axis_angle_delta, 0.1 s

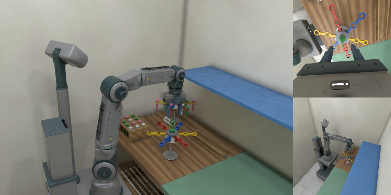R 460 56 269, 0 1 -100, 99 -17 0, 56. Base. Camera -286 -1035 934, 43 81 -40, 89 -46 3

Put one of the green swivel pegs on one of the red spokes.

position: 0.1 0.8 -0.3; rotation: 0.00 0.00 1.00 2.5
base: 0.0 0.0 0.0
